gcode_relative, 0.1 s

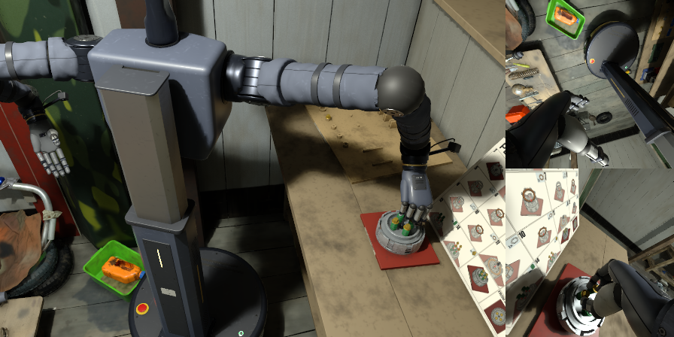R 46 -653 894, 1 0 -100, -96 -28 -1, 9, tips 15 30 124, 15 64 125, 7 44 74, -10 40 66, -22 40 59. L 11 376 912, -63 -77 -9, -1 -11 99, 96, tips 15 12 123, 21 -106 124, 4 -106 125, -13 -107 122, -28 -104 102. Base. Camera -802 -437 1798, 70 19 -69, 25 -97 -1

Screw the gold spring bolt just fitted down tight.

T1 G91 G1 X0.1 Y0.0 Z-0.6 A0.0 B0.0 C-0.4 S3.8
T1 M100 (thumb) 0.0 2.1 0.0
T1 M100 (index) 0.1 -1.5 0.0
